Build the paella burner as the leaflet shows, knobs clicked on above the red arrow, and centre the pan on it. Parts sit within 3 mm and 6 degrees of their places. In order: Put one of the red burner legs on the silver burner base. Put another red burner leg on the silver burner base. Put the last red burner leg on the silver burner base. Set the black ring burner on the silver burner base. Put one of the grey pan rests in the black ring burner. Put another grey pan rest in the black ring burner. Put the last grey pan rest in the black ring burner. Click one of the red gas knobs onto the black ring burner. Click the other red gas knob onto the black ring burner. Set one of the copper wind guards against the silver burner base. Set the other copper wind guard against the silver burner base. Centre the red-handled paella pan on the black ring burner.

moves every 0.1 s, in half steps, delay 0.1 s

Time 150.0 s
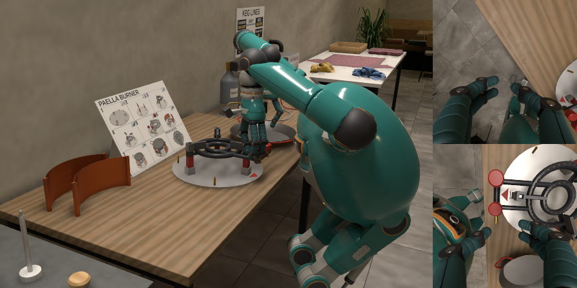C520 R543612621497600501406497534046t500468646i512531646m488531647e528551691 L525604518502600495460505592020t500519646i512482647m488481646e577573477

R470464589501474498500e538522596
R467478595501474498500
R467486595500474500500
R467492597502474501500
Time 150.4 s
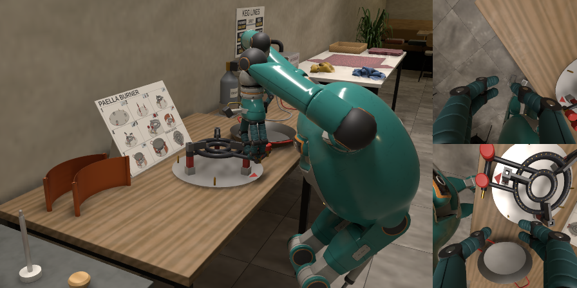C520 R537605641497600500401497515046t500468646i512531646m488531647e537556713 L525603518502600495460505592020t500519646i512482647m488481646e577573477

R467496597502474501500
R467498597502474501500
R466500598502474501500
R465502596502474501500
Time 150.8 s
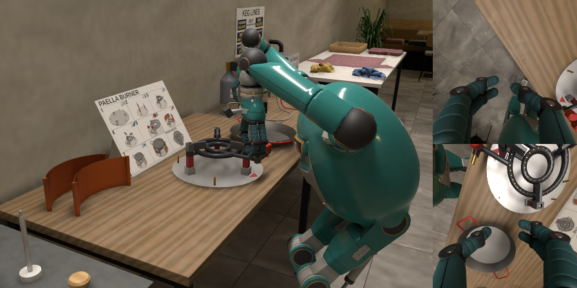C520 R530604663497600500400497496046t500468646i512531646m488531647e549566730 L525603518502600495460505592020t500519646i512482647m488481646e577573477

R465500596499474502500
R466500598499474502500
R467500597502474501500
R469502585502478501500
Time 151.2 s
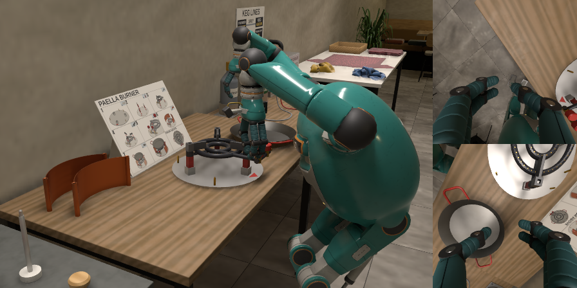C520 R522604685497600498403497476046t500468646i512531646m488531647e564573741 L525603518502600495460505592020t500519646i512482647m488481646e577573477

R475502572502482501500
R485500541502488501500
hold
hold
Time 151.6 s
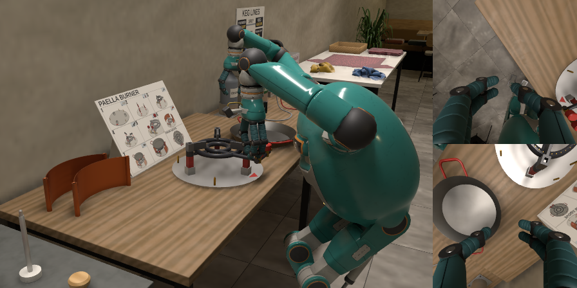C520 R518604697498600498406497465046t500468646i512531646m488531647e571575743 L525603518502600495460505592020t500519646i512482647m488481646e577573477

hold
R500500500 B500501499
B501505495
B501510489
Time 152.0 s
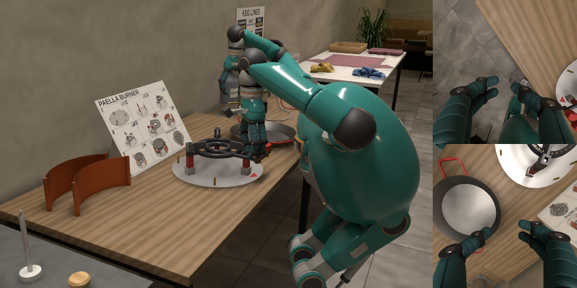C520 R518604697497600499406497466046t500468646i512531646m488531647e571575743 L525603518502600495460505592020t500519646i512482647m488481646e577573477

B502516483
B503521477
B504525473
B504528469
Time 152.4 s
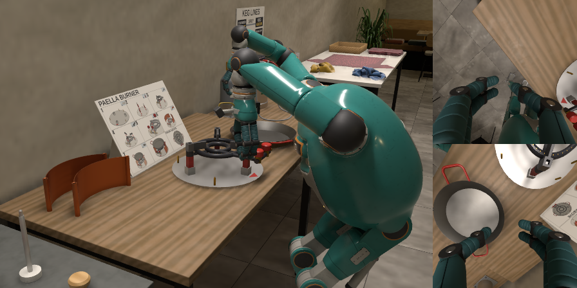C520 R523604695497600499404497471046t500468646i512531646m488531647e577575739 L519603515502600495466505594020t500519646i512482647m488481646e570573473

B505531466
B505533464
B505535462
B506536461
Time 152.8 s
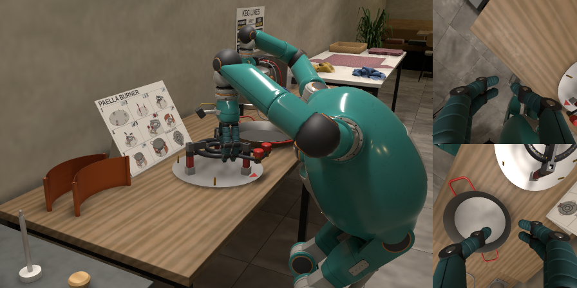C520 R530604690497600499402497482046t500468646i512531646m488531647e589575729 L507603512502600495476505597020t500519646i512482647m488481646e554573465

B506536461
B505534463
B505531465
B505529468
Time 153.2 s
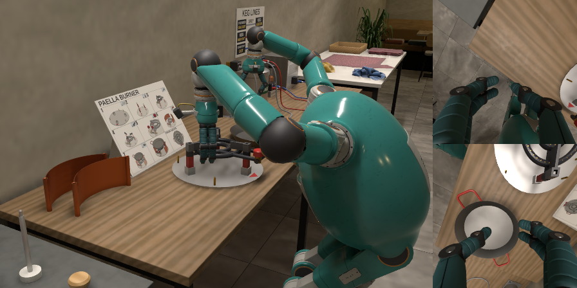C520 R538604684497600500400497493046t500468646i512531646m488531647e601575715 L494604510501600495488505599020t500519646i512482647m488481646e535573457

B504526471
B503522476
B502518481
B501513486
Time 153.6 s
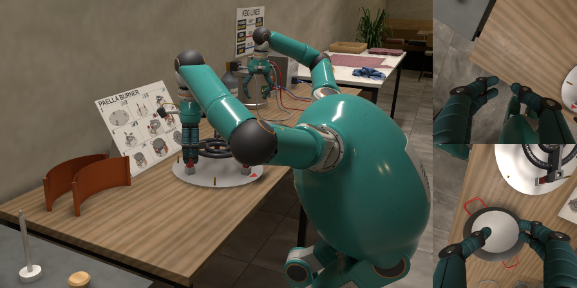C520 R543604679497600500400497502046t500468646i512531646m488531647e608575705 L484604509501600495496505600020t500519646i512482647m488481646e520573454

B501507491
B501503496
B502504496
B504508492
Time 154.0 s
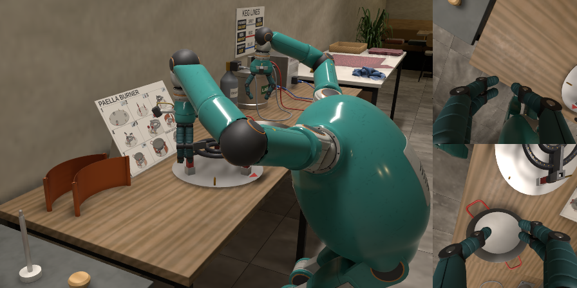C520 R544604678497600500400497504046t500468646i512531646m488531647e611575701 L482603510500600495498505600020t500519646i512482647m488481646e515573453

B507514486
B510519480
B513524475
B515528471
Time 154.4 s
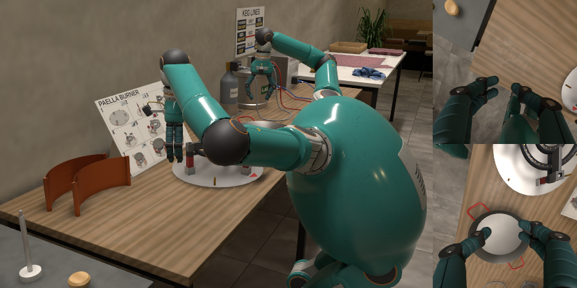C520 R545604676497600500400497509046t500468646i512531646m488531647e612575696 L474603511500600495503505600020t500519646i512482647m488481646e506573452

B516530468
B518532465
B519533463
B519535461
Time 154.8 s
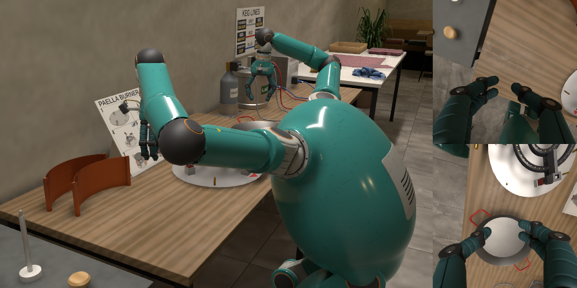C520 R545604671497600501402497519046t500468646i512531646m488531647e614575685 L458603514499600495513505599020t500519646i512482647m488481646e484573452

B519535462
B519534463
B518533465
B517531467
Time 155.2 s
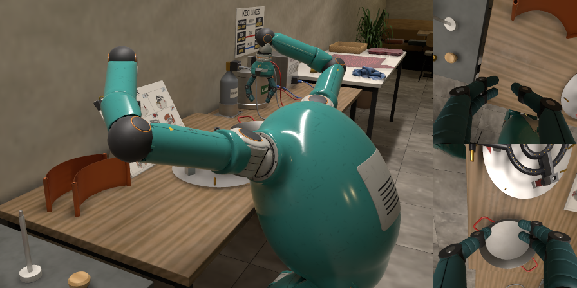C520 R544604666497600501405497530046t500468646i512531646m488531647e614575671 L439604520499600495525505597020t500519646i512482647m488481646e459573456

B515528470
B513524474
B510519479
B508514484
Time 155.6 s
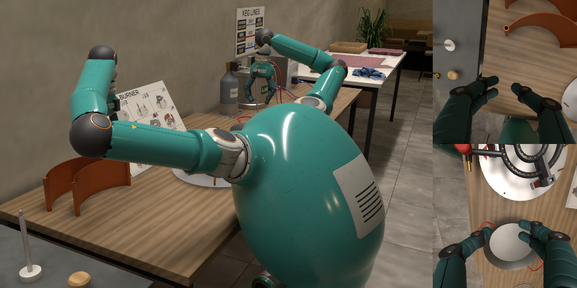C520 R543604662497600501408497539046t500468646i512531646m488531647e614575660 L426604526499600495533505594020t500519646i512482647m488481646e439573460

B505510489
B502505495
hold
hold
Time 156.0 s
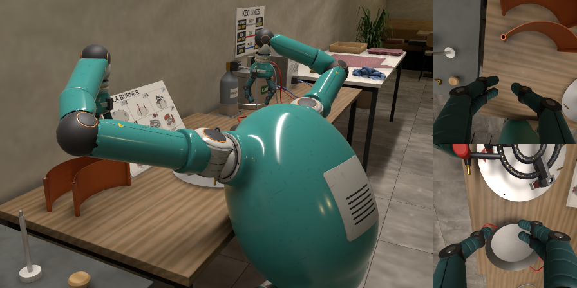C520 R543604661497600501409497541046t500468646i512531646m488531647e613575656 L422604528499600495536505593020t500519646i512482647m488481646e431573463

hold
hold
hold
hold
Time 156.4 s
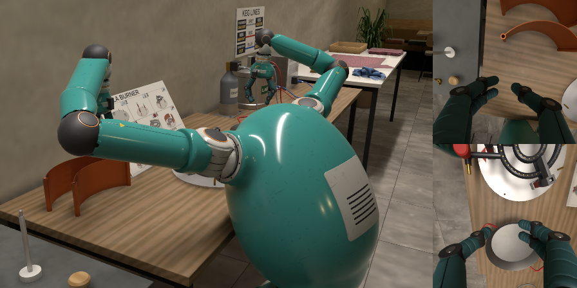C520 R543604661497600501409497541046t500468646i512531646m488531647e613575656 L422604528498600495536505593020t500519646i512482647m488481646e431573462

hold
L490504513503516503500m500501500
L480510528504536506500
L472514541507548509500
L468516545509556510500
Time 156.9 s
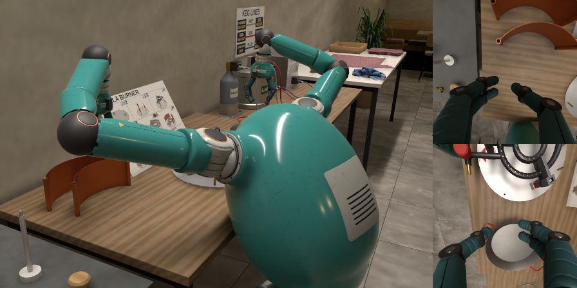C520 R543604661497600501409497541046t500468646i512531646m488531647e613575656 L420605531496600497548505588020t500519646i512482647m488482646e430573464

L466518546511558509500
L466518546513560510500
L466520546514562508500
L464520546513560505500
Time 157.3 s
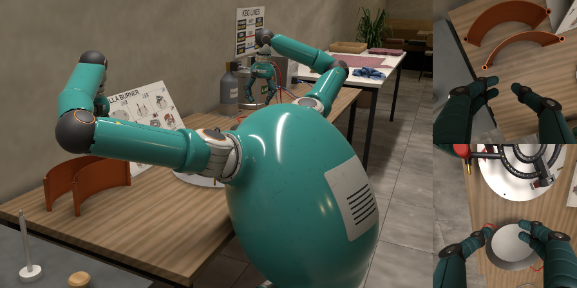C520 R543604661497600501409497541046t500468646i512531646m488531647e613575656 L413608541490599508581503559020t500519646i512482647m488482646e428574467

L464524546514560503500
L464526546516560504500
L465528544516560502500e492504514
L468532541515560500500
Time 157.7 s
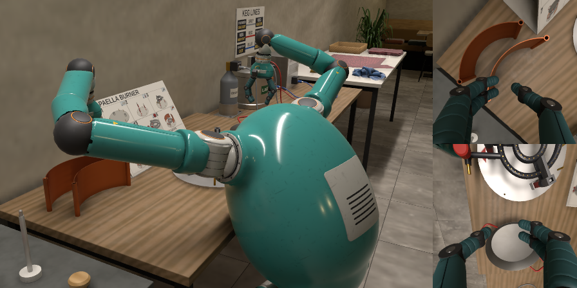C520 R543604661497600501409497541046t500468646i512531646m488531647e613575656 L405614552495597522599502517020t500519646i512482647m488482646e426576470

L472534536513556499500
L475540529512550498500
L483542519509538499500
L492540510507524499500
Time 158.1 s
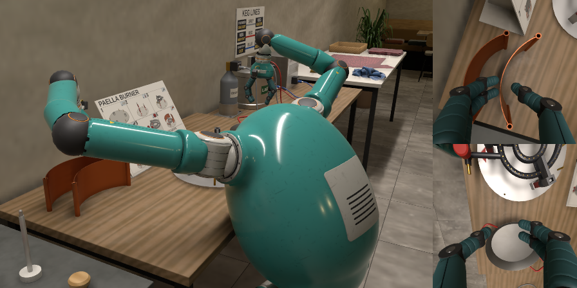C520 R543604661497600501409497541046t500468646i512531646m488531647e613575656 L399621560508595531597500475020t500519646i512482647m488482646e423578475

L497524503503510499500
hold
hold
hold
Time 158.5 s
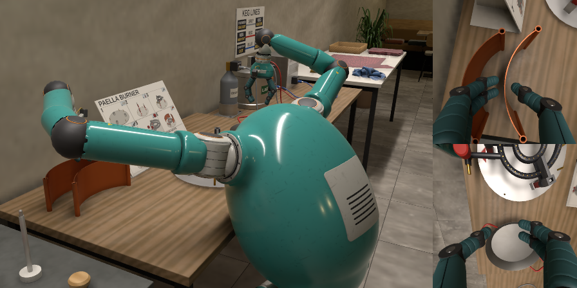C520 R543604661497600501409497541046t500468646i512531646m488531647e613575656 L398627562513594532593500464020t500519646i512482647m488482646e422580476

hold
L501520498499502502500
L499540497
L499542497
L499536497
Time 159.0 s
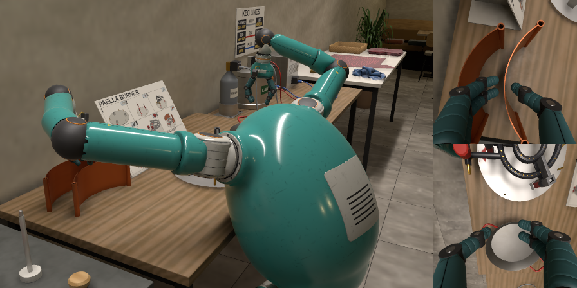C520 R543604661497600501409497541046t500468646i512531646m488531647e613575656 L398631561512594531593500463020t500519646i512482647m488482646e422581476

L500528500
L500520500
L500510500
hold
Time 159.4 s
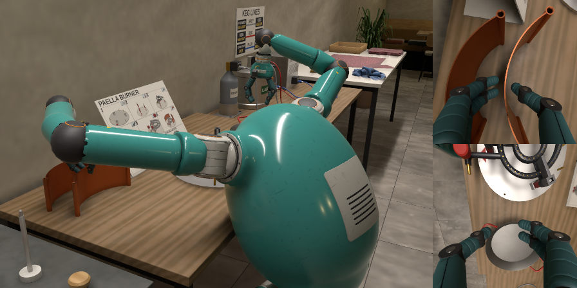C520 R543604661497600501409497541046t500468646i512531646m488531647e613575656 L398638561512594531593500463020t500519646i512482647m488482646e422583475

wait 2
Lt500495500i500505500m500504500
hold
Lt500495500i500505500m500504500
Lt500495500i500505500m500504500
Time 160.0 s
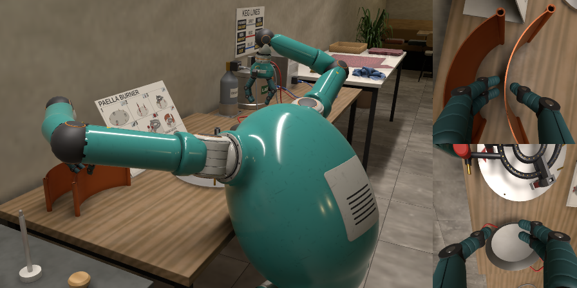C520 R543604661497600501409497541046t500468646i512531646m488531647e613575656 L398638561512594531593500463014t500516646i512485647m488485646e422583475

Lt500495500i500505500m500504500
Lt500495500i500505500m500504500
Lt500495500i500505500m500505500
Lt500495500i500505500m500505500
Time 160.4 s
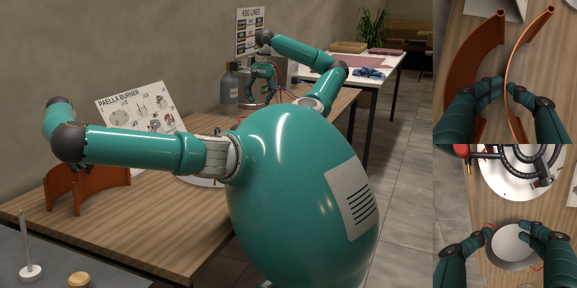C520 R543604661497600501409497541046t500468646i512531646m488531647e613575656 L398638561512594531593500463004t500511646i512490647m488489646e422583475

Lt500500499i500505500m500505500
Lt500498499i500502499m500502500
Lt500487494i500510495m500508496
Lt500475486i500518490m500516491
Lt500468479i500524486m500523487
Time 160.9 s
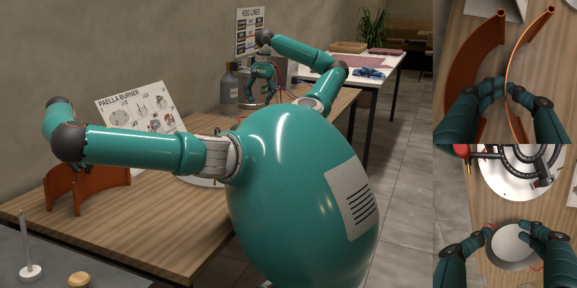C520 R543604661497600501409497541046t500468646i512531646m488531647e613575656 L398638561512594531593500463000t500508646i512493647m488493646e422583475

L500486500
L502462501t500470480
L509440504500494500500
L522428509498484499500e506476502
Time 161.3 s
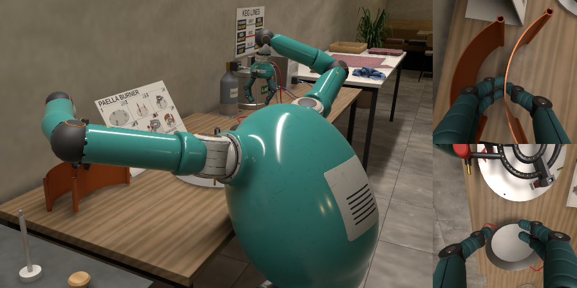C520 R543604661497600501409497541046t500468646i512531646m488531647e613575656 L398633561512594531593500464000t500507645i512494646m488493646e422582475

L536424517499476497500e507470503
L549422522500472496500e504478506
L564430529500468496500e502480512
L577448534500468496500
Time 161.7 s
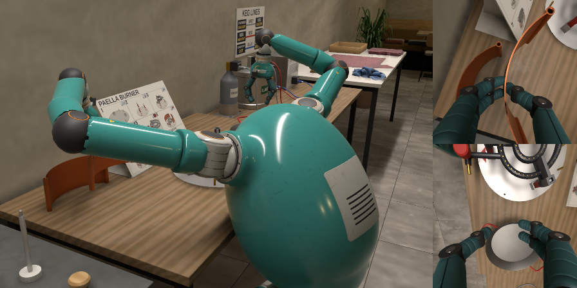C520 R543604661497600501409497541046t500468646i512531646m488531647e613575656 L407617565507594533598499482000t500507645i512494646m488493646e423577476

L589462541500466496500
L593474543500466496500
L593484543500466496500
L595490543500466496500e496474550
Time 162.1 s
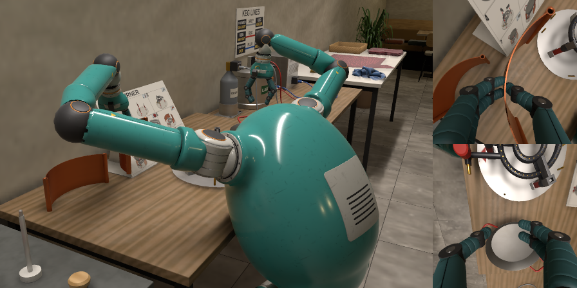C520 R543604661497600501409497541046t500468646i512531646m488531647e613575656 L426609574500594533600497508000t500507645i512494646m488493646e423573482

L595494543500466496500e498470558
L595498543502466496500e500470567
L593502543502466494500e505470576
L591506542502466494500e509470582
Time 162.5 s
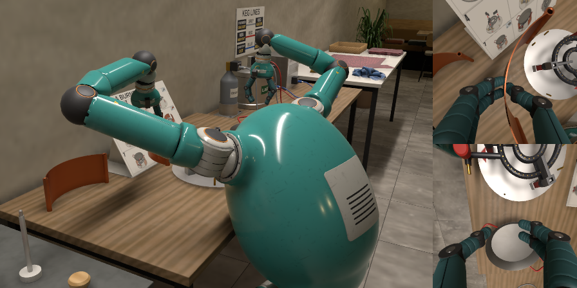C520 R543604661497600501409497541046t500468646i512531646m488531647e613575656 L447609584493594533594495533000t500507645i512494646m488493646e422567495

L584510539502468496500e516470582
L575514533501472498500
L566518529502476496500
L557524526502478496500
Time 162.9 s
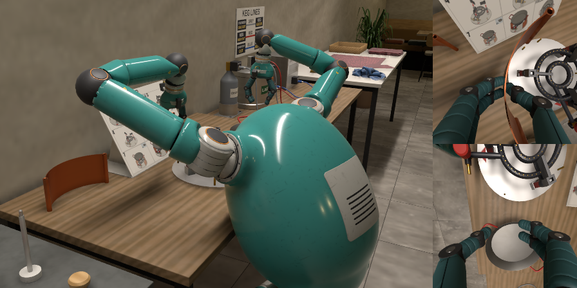C520 R543604661497600501409497541046t500468646i512531646m488531647e613575657 L464611592487594532584494554000t500507645i512494646m488493646e426560513

L544532520501480498500
L531536515501482498500
L520538508501486498500
L511538505501492498500
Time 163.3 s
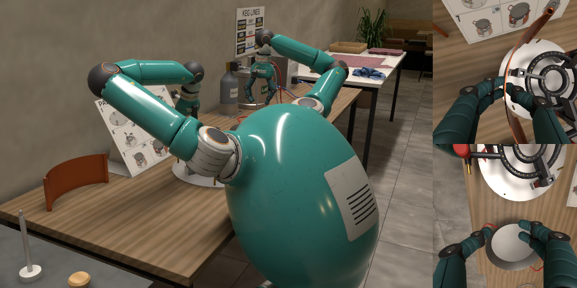C520 R543604661497600501409497541046t500468646i512531646m488531647e613575656 L473619596484594530575492566000t500507645i512494646m488493646e429559526

L504528502503496499500
L501512498
hold
L500498500
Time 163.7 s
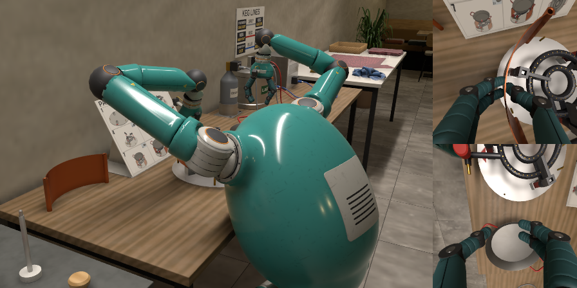C520 R543604661497600501409497541046t500468646i512531646m488531647e613575656 L474624597483594530573491568000t500507645i512494646m488493646e429561529

hold
hold
L500500500
L499504502499500502500e507492505
L499506502498500504500e508492508
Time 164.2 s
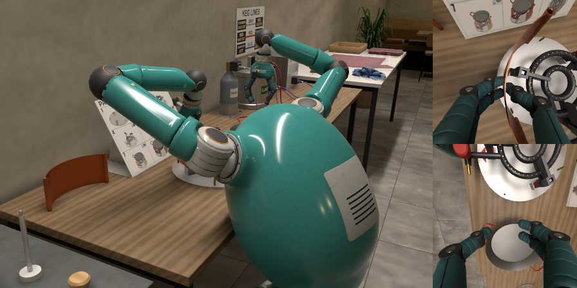C520 R543604661497600501409497541046t500468646i512531646m488531647e613575656 L474624597484594530573491568000t500507645i512494646m488493646e429561529

L499506502500500506500
L499508502
L499506502500500504500
L499506502
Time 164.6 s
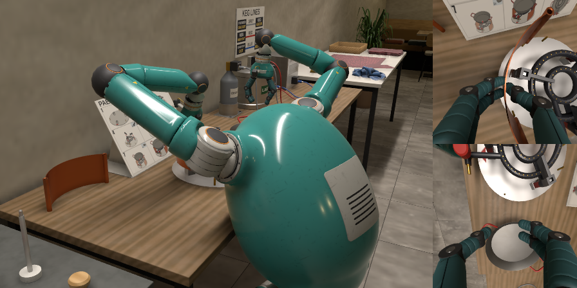C520 R543604661497600501409497541046t500468646i512531646m488531647e613575656 L474626597480594529573494568000t500507645i512494646m488493646e431560531

L499508502t500471481m500523487
L500510500
L501508498
L500508500
